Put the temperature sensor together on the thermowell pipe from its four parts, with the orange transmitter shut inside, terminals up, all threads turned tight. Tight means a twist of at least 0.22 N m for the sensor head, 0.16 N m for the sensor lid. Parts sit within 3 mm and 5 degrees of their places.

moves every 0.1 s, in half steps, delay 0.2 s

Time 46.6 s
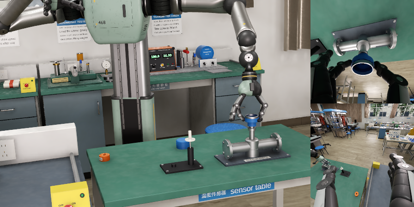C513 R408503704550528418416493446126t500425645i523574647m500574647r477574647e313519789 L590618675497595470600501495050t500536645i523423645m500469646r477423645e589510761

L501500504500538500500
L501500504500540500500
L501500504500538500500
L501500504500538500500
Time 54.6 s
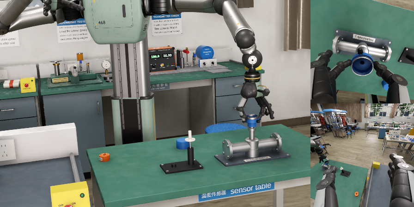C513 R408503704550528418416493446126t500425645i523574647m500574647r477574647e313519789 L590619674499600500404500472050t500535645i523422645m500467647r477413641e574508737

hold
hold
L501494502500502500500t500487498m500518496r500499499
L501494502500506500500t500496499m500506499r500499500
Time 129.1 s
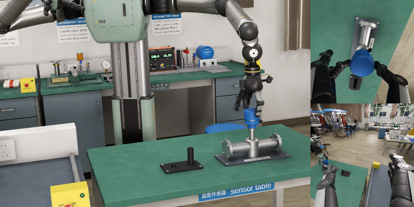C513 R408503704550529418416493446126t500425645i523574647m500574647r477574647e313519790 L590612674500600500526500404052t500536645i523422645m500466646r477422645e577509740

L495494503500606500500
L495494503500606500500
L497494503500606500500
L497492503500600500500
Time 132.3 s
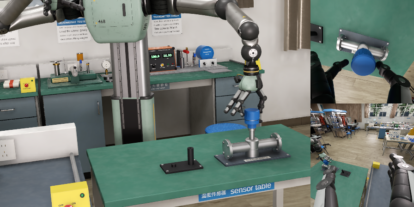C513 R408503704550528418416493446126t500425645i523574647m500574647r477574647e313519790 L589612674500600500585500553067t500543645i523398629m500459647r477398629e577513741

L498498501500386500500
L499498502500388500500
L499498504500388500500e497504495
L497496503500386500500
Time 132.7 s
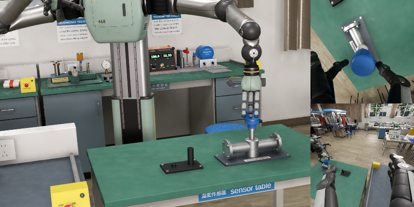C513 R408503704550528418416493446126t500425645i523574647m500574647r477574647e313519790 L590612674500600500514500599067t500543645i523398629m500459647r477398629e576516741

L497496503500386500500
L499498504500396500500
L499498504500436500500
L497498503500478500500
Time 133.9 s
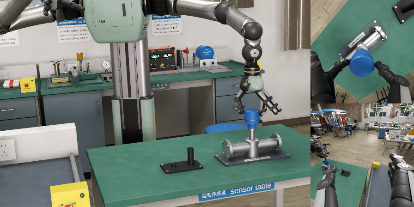C513 R408503704550528418416493446126t500425645i523574647m500574647r477574647e313519790 L590612674499600500414499551061t500541645i523398629m500462647r477398629e576518742

Lt500495500m500499500
L497498503500504500500t500497499m500506499
L497498503500520500500t500491498i500503502m500515497r500505504
L499498504500542500500t500486497i500506505m500525494r500506505
L499496504498572499500t500485497i500506505m500525494r500506505
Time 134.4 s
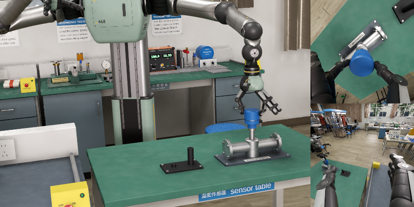C513 R408503704550528418416493446126t500425645i523574647m500574647r477574647e313519790 L590612674499600500414499552056t500537645i523398629m500463647r477398629e576518742

L499496504498594499500t500484497i500506505m500525494r500506505
L497496503500604500500i500506505r500506505
L499496502500608500500i500507505r500507505
L499496502498608499500i500506504r500507504e498486491
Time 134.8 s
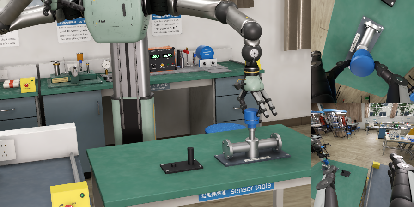C513 R408503704550528418416493446126t500425645i523574647m500574647r477574647e313519790 L590612674499600500458500591052t500536645i523405635m500466646r477405635e576517741

L499496502498606499500
L499496502498606499500i500504502r500505503
L498496499500608500500i500504502r500507504
L498496499499608502500i500505503r500507504
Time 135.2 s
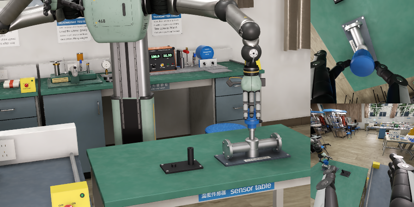C513 R408503704550528418416493446126t500425645i523574647m500574647r477574647e313518790 L589612674500600500526500596052t500537645i523411640m500466646r477412640e576515741

L498496499498608501500i500505503
L498496499498608501500
L498496499498606499500
L499496498498608499500
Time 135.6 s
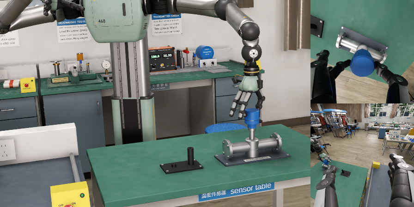C513 R408503704550528418416493446126t500425645i523574647m500574647r477574647e313518790 L590612675500600500592500539052t500537645i523417643m500466646r477419644e577513741

L497496497498606501500
L496496499499608502500e495486488
L496494499499606502500
L494494498499606502500
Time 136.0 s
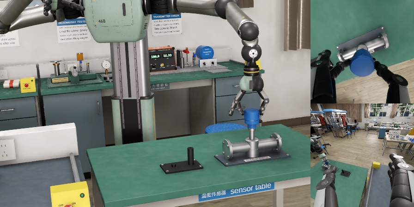C513 R408503704550528418416493446126t500425645i523574647m500574647r477574647e313518790 L590612675500600500595500470053t500536645i523418644m500466646r477420644e577512741

L494496498498606501500
L494494500498606501500
L494494500499608502500
L494494500500610500500
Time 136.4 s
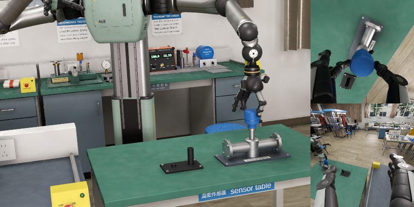C513 R408503704550528418416493446126t500425645i523574647m500574647r477574647e313519790 L590612674500600500546500411053t500536645i523418644m500466647r477420644e577510740

L494494500500606500500
L495494503500606500500
L495494503500608500500
L495494503500608500500
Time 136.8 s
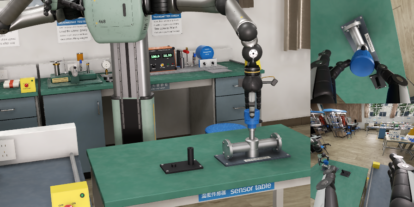C513 R408503704550529418416493446126t500425645i523574647m500574647r477574647e313519790 L590612674500600500467500405053t500536645i523418644m500466647r477420644e576508740

L497494503499600502500e492486490
L497494503500562500500
L497494505500522500500
L498494506500504500500
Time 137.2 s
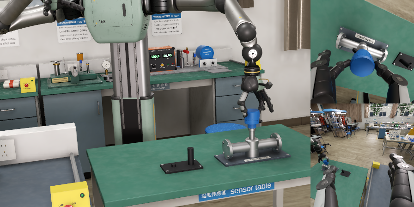C513 R408503704550529418416493446126t500425645i523574647m500574647r477574647e313518790 L590613674499600500410499456052t500536645i523418644m500466647r477420644e576506739

hold
hold
L498494506500502500500t500488498m500519496r500501500
L498494506500506500500t500496499m500506499
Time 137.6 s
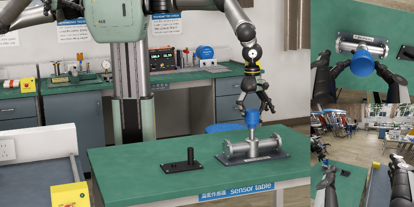C513 R408503704550529418416493446126t500425645i523574647m500574647r477574647e313518790 L590613674499600500406499466052t500536645i523419644m500466647r477420644e576505739

Lt500501500m500499500r500499500
L498494506500496500500r500499500
L498494506500462500500m500499500
L499496504500426500500t500501500
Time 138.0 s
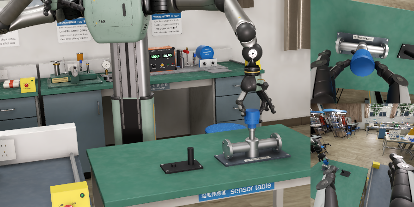C513 R408503704550528418416493446126t500425645i523574647m500574647r477574647e313518790 L590613674499600500405499468056t500538645i523419644m500465647r477420644e576505739

L497498503500404500500t500503500m500497500
L497498503501394498500t500506500i500493496m500494500r500493496
L498498501501390498500i500488493r500488493
L498498501500390500500t500503500i500485490r500484489
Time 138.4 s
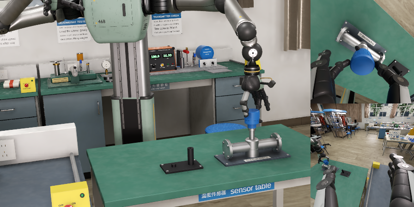C513 R408503704550528418416493446126t500425645i523574647m500574647r477574647e313519790 L590612674499600500437499422059t500540645i523418644m500463647r477419644e576507740

L497498503500390500500i500487490r500486490
L495498503500390500500i500492493r500490492
L497498503500390500500i500493494r500493495e496506499
L497498503500392500500
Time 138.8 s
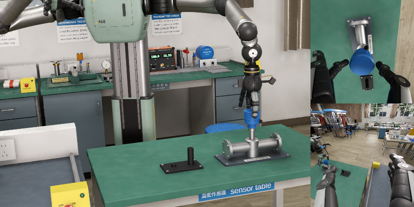C513 R408503704550528418416493446126t500425645i523574647m500574647r477574647e313519790 L590612674500600500516500401067t500543645i523405635m500459647r477403634e576509740

L498496501500390500500i500494495
L498498501500388500500r500499499
L497498503500388500500i500496496
L497498503500396500500i500498498
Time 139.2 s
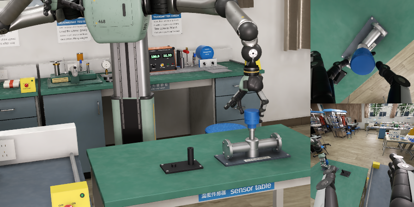C513 R408503704550528418416493446126t500425645i523574647m500574647r477574647e313519790 L590612674499600500583500445067t500543645i523400632m500458647r477399631e577511741

L499496504500438500500
L499496504500478500500i500497497
hold
L498498501
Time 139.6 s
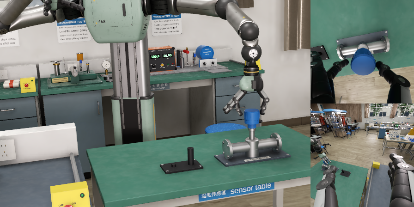C513 R408503704550528418416493446126t500425645i523574647m500574647r477574647e313519790 L590612674499600499600501501067t500543645i523400631m500458647r477399630e577513741

L498498501500500500500t500498500i500498498m500502500
L497498503500496500500t500495500m500505500
L497496503500494500500
Lt500495500m500505500
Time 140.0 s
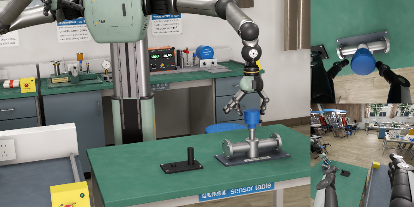C513 R408503704550528418416493446126t500425645i523574647m500574647r477574647e313519790 L589612674499600500600501502066t500543645i523400631m500459647r477399630e577513741

L499496502500498500500t500500499m500505500
Lt500501500m500505500
Lm500505500
Lt500499500m500502500r500499499
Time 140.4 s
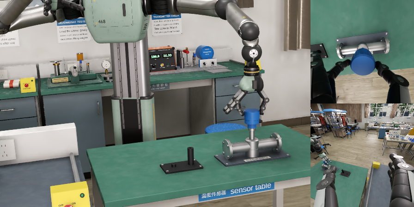C513 R408503704550528418416493446126t500425645i523574647m500574647r477574647e313519790 L590612674499600500600501505057t500540645i523400632m500465647r477399630e577513741

L499498504500506500500t500486498i500499499m500519495r500501500
L499498504500532500500t500473493i500502501m500537486r500503503
L499498504500564500500t500465489i500505504m500547477r500506505
L499496504498586499500i500506504r500506505e500488494
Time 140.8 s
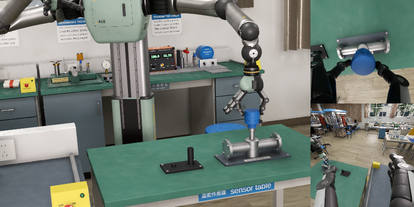C513 R408503704550528418416493446126t500425645i523574647m500574647r477574647e313519790 L589612674499600500600501500053t500539645i523401632m500468646r477401632e576513741

L499496504498598499500t500466489i500504503m500548476r500506505
L499496502498602499500i500502502r500505504
L499496502500602500500r500504503
L499494502500602500500
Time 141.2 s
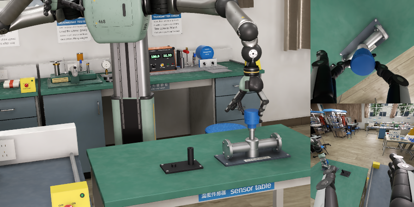C513 R408503704550528418416493446126t500425645i523574647m500574647r477574647e313519790 L589612674499600500579500439051t500537644i523411640m500468646r477407638e577511741

L499494502498600499500i500501500
L499494502498602499500i500502501
L500494500498604499500i500504502m500548477
L500494500498602499500i500505503e496488491
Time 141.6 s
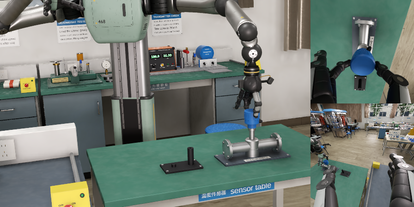C513 R408503704550528418416493446126t500425645i523574647m500574647r477574647e313519790 L590613674499600500515500401051t500537644i523411640m500468646r477410640e576510740

L500494500498600499500
L500494500498584499500i500504502
L500494500500568500500
L500494500500554500500
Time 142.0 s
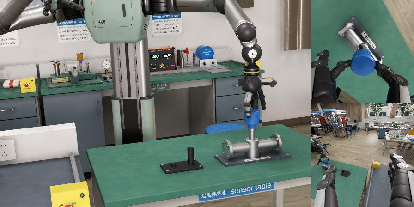C513 R408503704550528418416493446126t500425645i523574647m500574647r477574647e313519790 L590613675500600500444500417051t500537644i523416643m500468646r477410640e576508740

L498494499498544501500i500503501m500549476
L498494499498538501500
L498494499498530499500
L498494499498516499500i500502501m500548477
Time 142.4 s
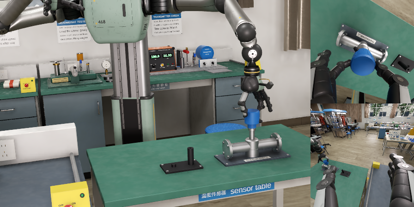C513 R408503704550528418416493446126t500425645i523574647m500574647r477574647e313519790 L590613675500600500416500445051t500537644i523420644m500468646r477410640e576507739

hold
L498494499500502500500
hold
hold
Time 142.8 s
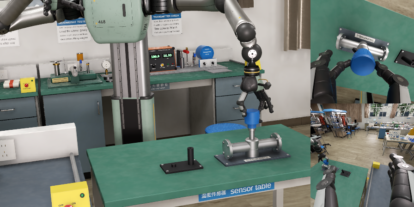C513 R408503704550528418416493446126t500425645i523574647m500574647r477574647e313519790 L590613675500600500411500454051t500537644i523422645m500468646r477410640e576506739

L498494499498522501500
L498494499498540501500
L498494499499530502500
L498494499500512500500
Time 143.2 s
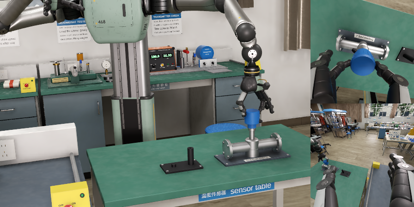C513 R408503704550528418416493446126t500425645i523574647m500574647r477574647e313519790 L590613675500600500407500464051t500537644i523422645m500468646r477410640e576506739

hold
hold
L498494499498524501500
L498492499498542501500
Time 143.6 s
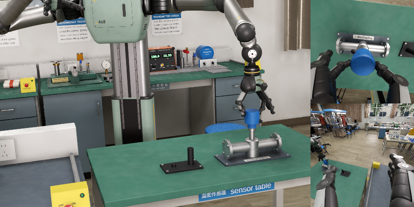C513 R408503704550528418416493446126t500425645i523574647m500574647r477574647e313519790 L590613674500600501404500473051t500537644i523422645m500468646r477410640e576506739

L498492499500530500500
L498494499500512500500
hold
hold
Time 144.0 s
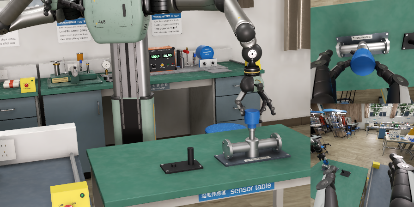C513 R408503704550528418416493446126t500425645i523574647m500574647r477574647e313519790 L590613674500600501400500491051t500537644i523422645m500468646r477410640e575505739

L498492499498500501500t500474493m500538485
L498492499498496501500t500491498m500514497
Lt500501500m500500501
L498494499500500500500m500499500
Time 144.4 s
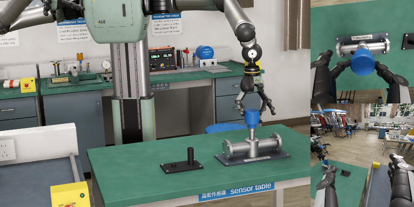C513 R408503704550528418416493446126t500425645i523574647m500574647r477574647e313519790 L590613674500600500400500490051t500537644i523422645m500468646r477410640e576505739

hold
L498492501t500500499m500500499
L497468503498500499500t500502500m500498500e507482506
L495444511496500499500t500507500i500492496m500493500r500496497
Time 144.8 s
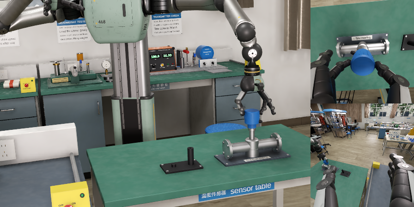C513 R408503704550528418416493446126t500425645i523574647m500574647r477574647e313519790 L590612674500600500401500489057t500539644i523422645m500465647r477410640e575505739

L481436532491500494500t500510501i500486492m500488500r500494496
L467438553485500488500t500511501i500483490m500488500r500495496
L455444567477500486500t500507500i500487491r500491493
L448456577475500485500t500503500i500489491r500491493
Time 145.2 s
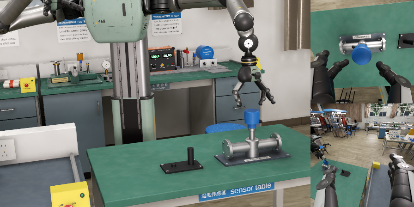C513 R408503704550529418416493446126t500425645i523574647m500574647r477574647e313518790 L587602678503600495401503490071t500546645i523413640m500457647r477407638e581501746

L446466579476500483500i500492494r500493494
L452470564481500487500
L463476546489500493500i500497498r500497497
L478486527
